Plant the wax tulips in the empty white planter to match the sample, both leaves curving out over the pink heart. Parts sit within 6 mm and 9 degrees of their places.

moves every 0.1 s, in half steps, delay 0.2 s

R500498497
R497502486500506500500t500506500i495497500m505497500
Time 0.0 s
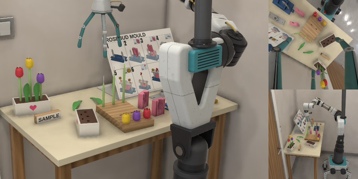C521 R469622686500600500425500434175t500404700i583548700m417548700e556564712

R493510465500516500500t500512500i490494500m510494500
R487520436500532500500t500512500i490494500m510494500
R481528414500546500500t500511500i491495500m509495500
R479534398500554500500t500505501i494497501m506497501
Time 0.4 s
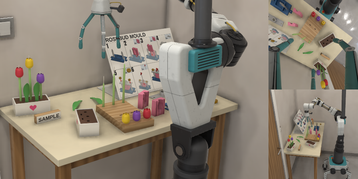C521 R469623683500600500422500438160t500414700i575543700m425543700e555564711

R477534393500556500500t500520502i474485503m526485503e452478469
R478530403500550500500t500502499i498499499m502499499
R482524421500540500500t500509500i488493500m512493500
R490516448500526500500t500492498i511506497m489506497
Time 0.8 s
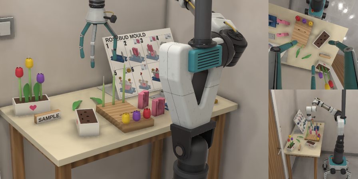C521 R465629667500600500406500465118t500431701i556532702m444532702e548562707

R496508473500514500500
Rt500493499
hold
Ri501501500m499501500
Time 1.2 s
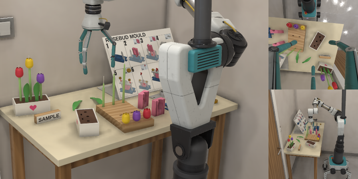C521 R463632658501600501402501480137t500424699i564537699m436537699e542559703

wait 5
R500496494
hold
hold
hold
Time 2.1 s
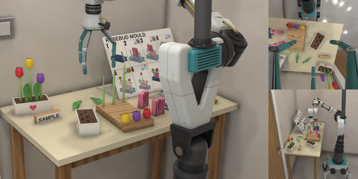C521 R463632658500600500402500480140t500423699i566538699m434538699e543559703

R499500499500498500500t500501500i499499500m501499500
R492512509503490497500t500507500i494496500m506496500
R483524523503480494500t500512500i489494500m511494500
R478534534504472490500t500513500i489494500m511494500
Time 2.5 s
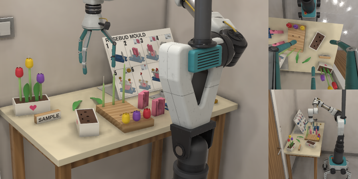C521 R463632658500600500402500479139t500424699i566538699m434538699e542559703

R476536538506468489500t500512500i489494500m511494500
R478536537507468490500t500512500i489493500m511493500
R478536537507468490500t500512500i489494500m511494500
R478538537507468490500t500512500i489494500m511494500
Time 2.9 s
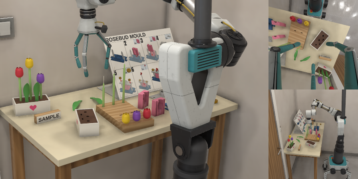C521 R460638665506600503407506464105t500441699i551530699m449530699e538563703

R476538538507468490500t500512500i489494500m511494500e473524493
R478538537507468490500t500512500i490494500m510494500
R478538537507468490500t500512500i490494500m510494500
R478538537507468490500t500512500i490494500m510494500
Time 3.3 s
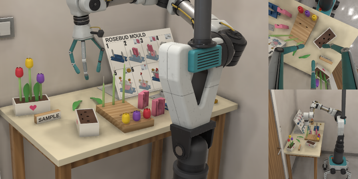C521 R456645672511599508416513447072t500457699i537521699m463521699e533568703

R478536540508468491500t500504499i495497499m505497499
R479536538510468493500t500517496i479488494m521488494
R479536536510468493500t500503501i498499501m502499501
R479538536510468493500t500509498i489494498m511494498
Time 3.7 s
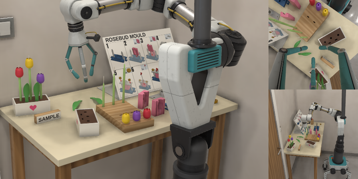C521 R453651679515598514429520433047t500470699i526515698m474515698e529573701

R479538536511468494500t500494502i508504503m492504503
R479538538511468494500
R480536537511468494500
R479538536511468494500e484520493
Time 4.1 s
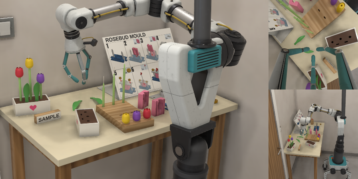C521 R449658687515596522444527422033t500475699i520511698m480511698e525577700

R479538536513468496500e489514494
R480536537511468497500
R480538537511468497500
R482538538510468496500
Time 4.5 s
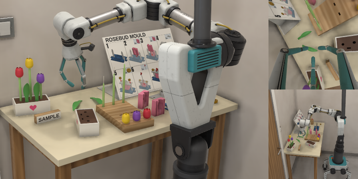C521 R445665694513594531460534415042t500472699i524513699m476513699e522580699

R483540534510470496500
R486542528510476496500
R489544523508482497500
R493546516
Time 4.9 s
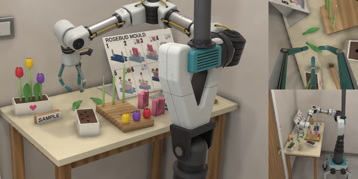C521 R442672701510592539478540411042t500472699i524513699m476513699e522584699

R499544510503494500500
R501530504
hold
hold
